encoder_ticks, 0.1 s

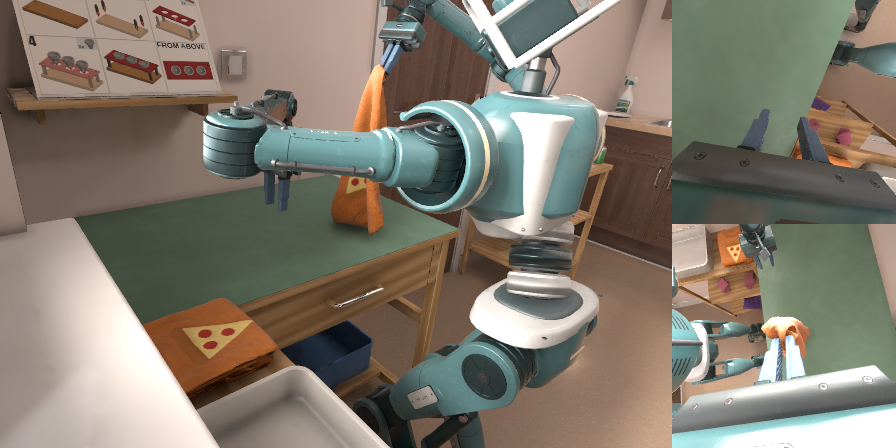R joints 119 31 -81 78 131 -91 -33, 454 -59 450, -2 53 -85, 100 4 0, 7. L joints 99 67 -94 116 94 -93 -39, 399 300 171, 0 2 -100, -100 -4 0, 40. Torso joints 351. Base. Camera -373 796 516, 69 -61 -39, -64 -77 7
3402,2400,1124,2934,3535,1010,1669,7,3176,2815,973,3367,3122,993,1599,40,351,0,0,2048

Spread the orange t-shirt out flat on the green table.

3406,2358,1134,2885,3548,1023,1670,7,3175,2815,973,3367,3121,993,1598,40,352,0,0,2048
